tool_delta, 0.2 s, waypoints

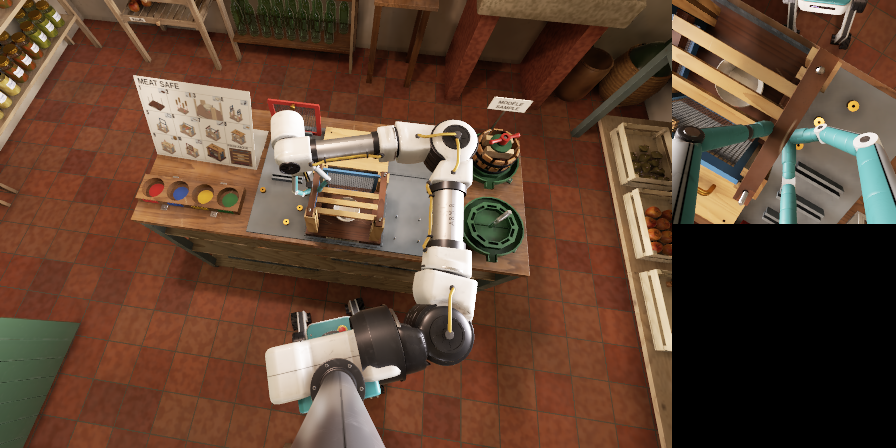R -77 880 456, 13 99 0, -98 13 16, 13, tips 0 -18 198, 5 9 195, -4 9 196. Base. Camera 1071, 0 93 36, 100 0 0

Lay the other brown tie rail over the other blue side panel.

R500499498500500500487t500518494i491489495m509488495 B500500500
